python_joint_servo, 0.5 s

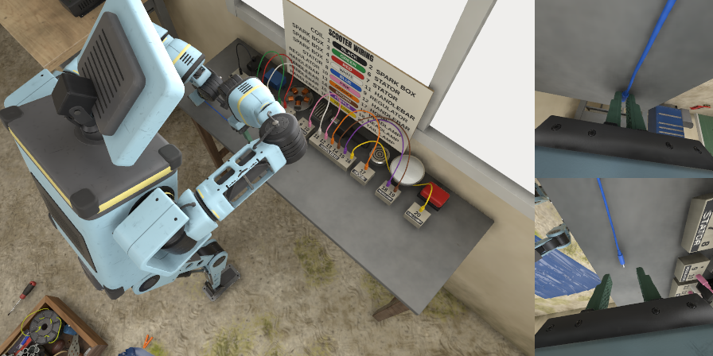R joints 117 10 -113 95 92 -86 -6, 445 -71 73, 0 -32 -95, 100 0 0, 44. L joints 112 23 -127 100 77 -94 -9, 443 257 16, 0 65 -76, -100 0 0, 10. Torso joints 450. Base. Camera 79 -636 1189, 23 35 -91, 70 -71 -10
right.servo_j([2.035, 0.176, -1.974, 1.655, 1.597, -1.502, -0.113])
right.gripper.move(0.044)
left.servo_j([1.963, 0.398, -2.208, 1.742, 1.342, -1.646, -0.160])
left.gripper.move(0.010)
torso.move(0.450)
base.move(0.000, 0.000, 0.000)

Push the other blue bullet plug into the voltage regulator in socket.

right.servo_j([1.961, -0.063, -2.092, 1.411, 1.602, -1.704, -0.112])
left.servo_j([2.007, 0.637, -2.106, 1.884, 1.347, -1.441, -0.272])
left.gripper.move(0.000)
